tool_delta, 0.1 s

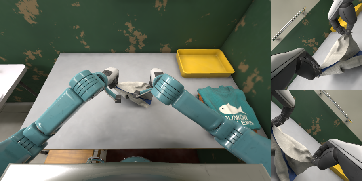R 79 443 326, 1 98 19, 6 -19 98, 0, tips 16 42 123, 21 56 125, 5 55 124. L -96 442 328, 0 98 19, -24 18 -95, 0, tips 14 -41 123, 17 -55 125, 4 -53 124. Base. Head 0 56. Camera 593, 0 83 56, 100 0 0

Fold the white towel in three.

R500513482495500496500t502522490i499484493m500494497 L497489482505499499500t505478490i503517493m501506497 B500500500 E500500
